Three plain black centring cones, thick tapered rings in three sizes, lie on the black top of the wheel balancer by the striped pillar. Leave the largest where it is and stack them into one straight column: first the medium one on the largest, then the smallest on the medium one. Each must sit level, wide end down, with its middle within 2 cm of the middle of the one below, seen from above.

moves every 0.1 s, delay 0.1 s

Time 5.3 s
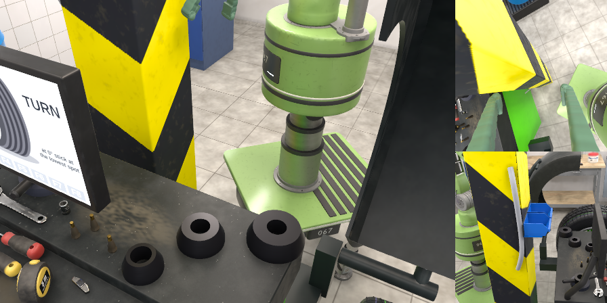C537 R485595524464593499563525573140e577461572

hold
R500503493499503500500
R499508482499507499500
R498513469498511497500
R497517459497515497500
R498519455496517497500
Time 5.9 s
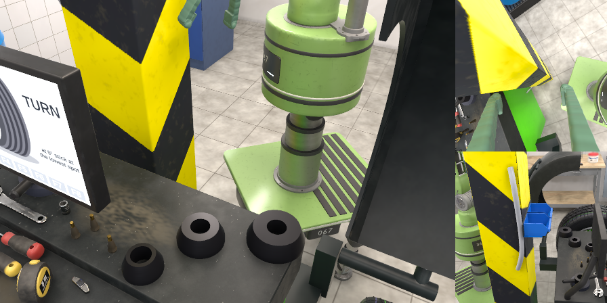C537 R484600512467594503575525561140e564460562

R499520453496517496500
R499519452496517496500
R500519452495517497500
R501519451495517497500
R501518451495517497500
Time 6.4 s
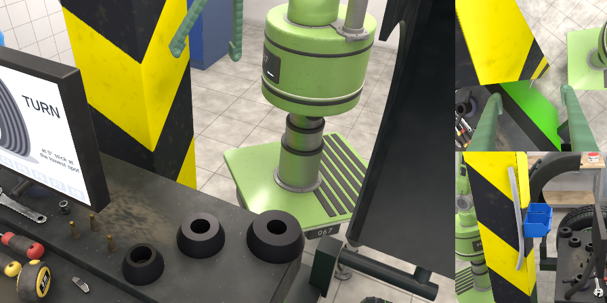C537 R484609488473596507591523535140e549463542

R500518451495517496500
R500518451495516496500
R501518451495516497500
R501518450495516497500
R501517450495515497500
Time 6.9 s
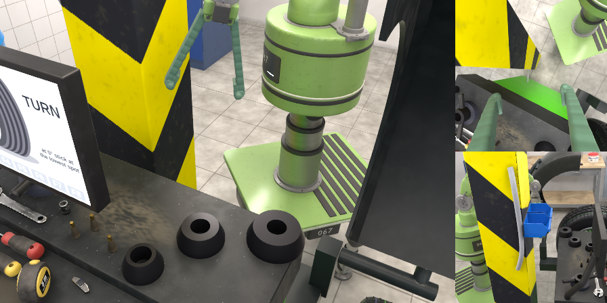C537 R485619461482598509598518502140e537473518

R500517451496515497500
R500517451496516497500
R501518450495515498484
R500517450495515498500
R500517451495515497500
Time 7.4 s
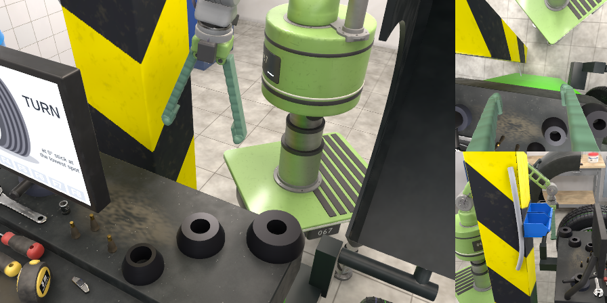C537 R485630431490599508594512469140e529492495

R500518450496514497500
R499518450496514498500
R499518451495515498500
R499519451495515498500
R498520453495514498500
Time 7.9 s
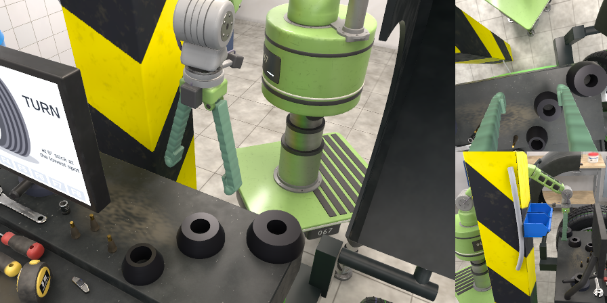C537 R485639407496600505584506446124e525509482

R498521455496513498500
R498517465496510498500
R498512476496507499500
R498505487497504500500
hold
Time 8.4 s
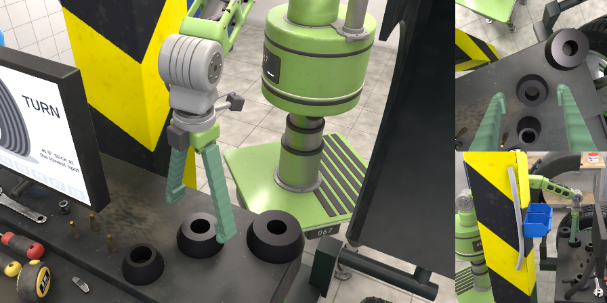C537 R485648389500600501572501430124e523533471

hold
hold
R500501500
R500509500
R500517500
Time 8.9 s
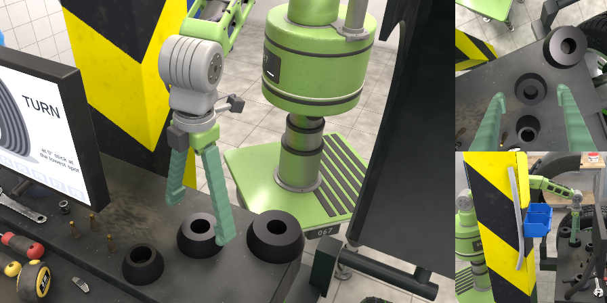C537 R485648388500600500571500430124e523534471

R500523501
R500524500
R500522501
R500517500499500500483
R500511500
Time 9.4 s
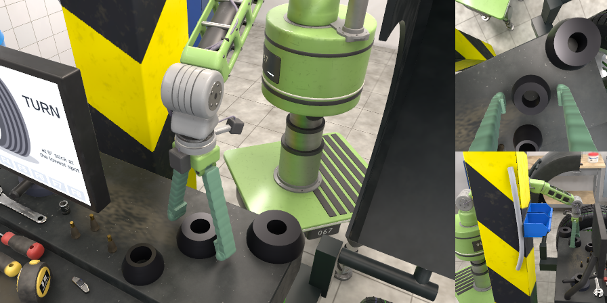C537 R485660388500600500571500430124e522540470

R500507501500500500500
hold
hold
hold
R501501499500500500460
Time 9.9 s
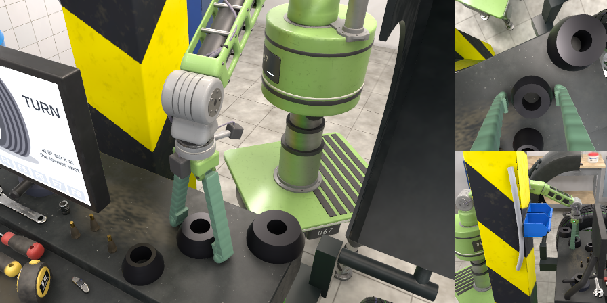C537 R485662389500600500571500430109e521542469

R500502499500500500460
R499502500500500500490
R500503500500500500490
R500503500500500500490
R500503500500500500490
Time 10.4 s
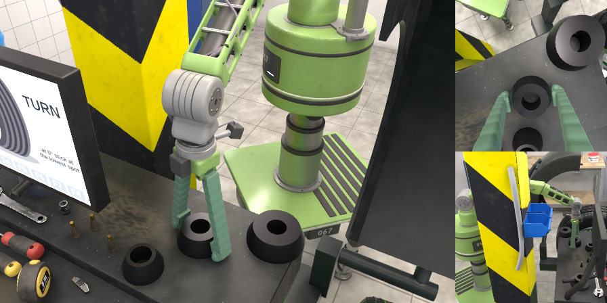C537 R485662388500600500571500430099e522542469

hold
hold
hold
hold
R500499500
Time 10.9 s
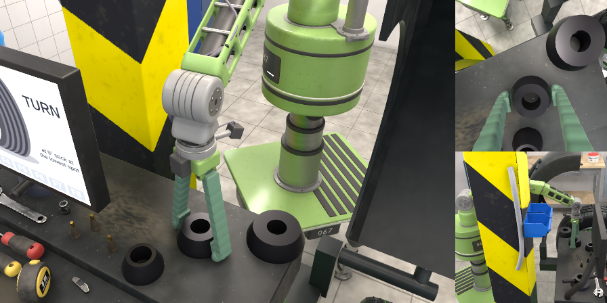C537 R485662388500600500571500430099e522542469

R500493501500499500500
R502481500500497500500
R506469499499496500500
R518462498499496500500
R532463500500495500500
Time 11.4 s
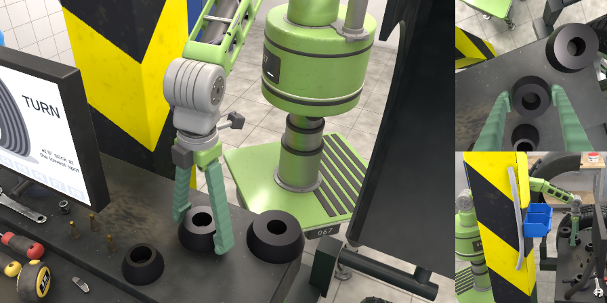C537 R488654388500600499575499434099e524533471

R541471499500495500500
R543480499500495500500
R544488501501495500500
R544491500501495500500
R541493499500495499500
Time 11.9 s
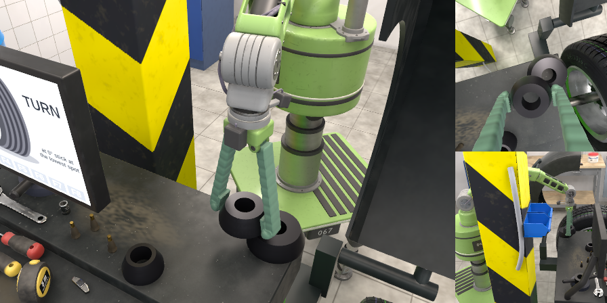C537 R509647388499600499580500441099e534522472

R534496500500496499500
R523497500500497499500
R514497501
R506495501
hold
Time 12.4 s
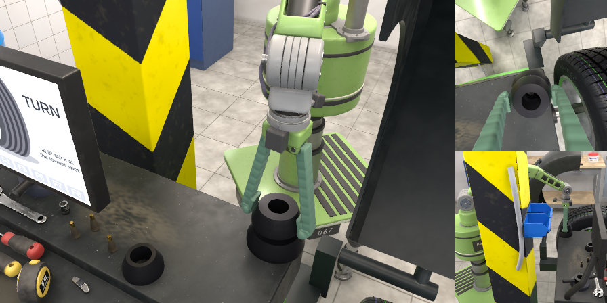C537 R523647388500600500584500445099e542518471

R500495500
hold
hold
R500498501
R500503500
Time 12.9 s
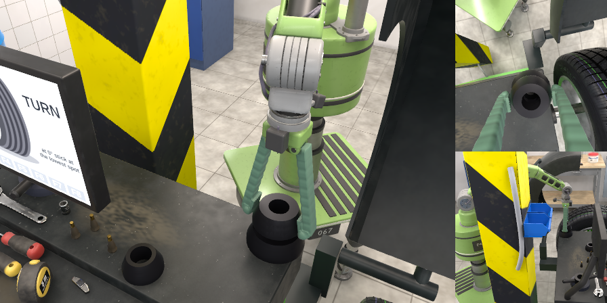C537 R523647388500600500584499445099e542518471

R500506500
R499505500
R499501500
R500502500500500500531
hold
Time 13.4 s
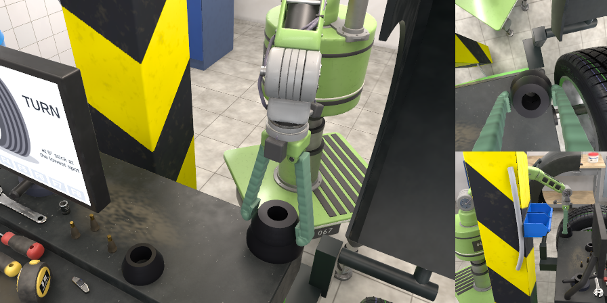C537 R523652388500600500584500445099e542521470

R501500501
hold
hold
hold
hold
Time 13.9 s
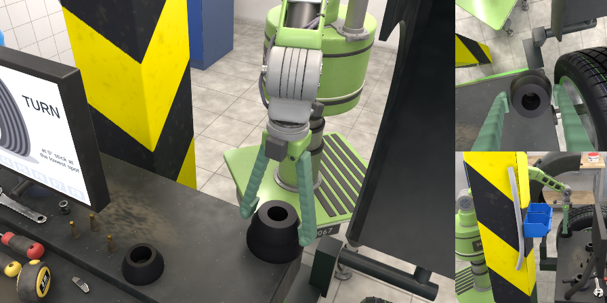C537 R523651388500600500584500445112e542521470

hold
hold
R500500500
hold
hold
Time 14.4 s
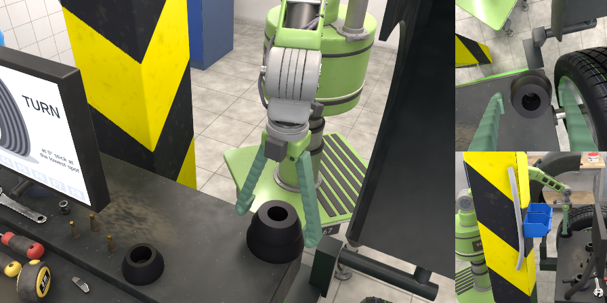C537 R523652388500600500584500445130e542521470

R500487500498503502500
R497473500497507504500
R486466497496510505500
R472472492496512506500
R459486488496514507500
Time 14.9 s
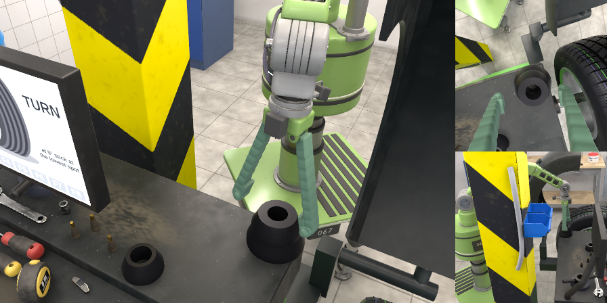C537 R519641387494600495577501436130e543514473

R452498487496514507474
R448505487495513507500
R447506486494513508500
R448507486494514508500
R449507486495514508500
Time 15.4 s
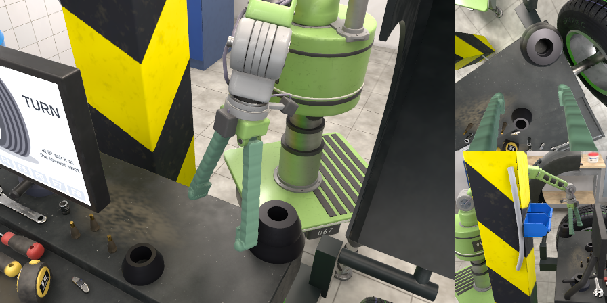C537 R489641379479597490555503416123e534522471

R448508486495513508500
R448509486494513508500
R450509486494513508500
R455509487495511508500
R466508490496508506500
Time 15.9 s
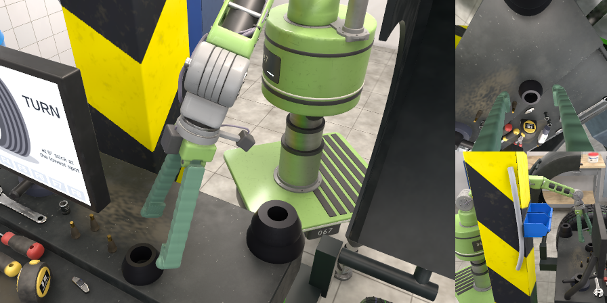C537 R465645372466593489534501406104e527537468

R479505494497505504500
R491502497498502503500
R498501499499501502500
hold
hold
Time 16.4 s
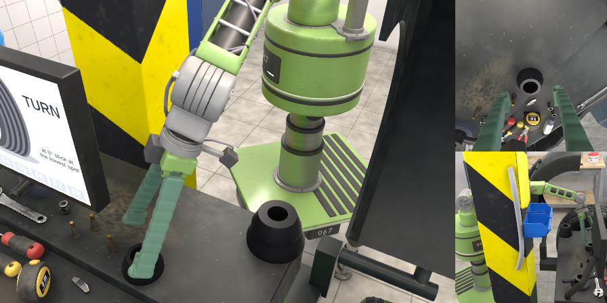C537 R457647370460591488528500404104e525548467

R497507499499501502500
R494514498499503503500
R494520498500505503500
R494522499499505504500
R496520499499504503500
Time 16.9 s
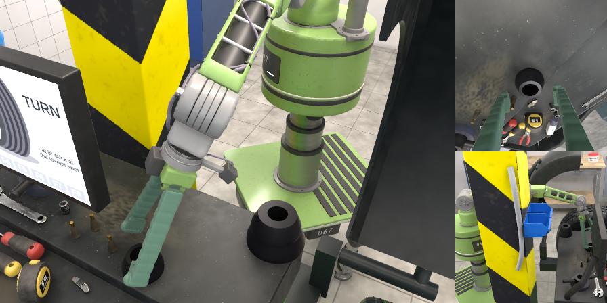C537 R454654370456589490522500402104e525557465

R498514499499502502483
R498510499500501501500
R499506500
hold
hold
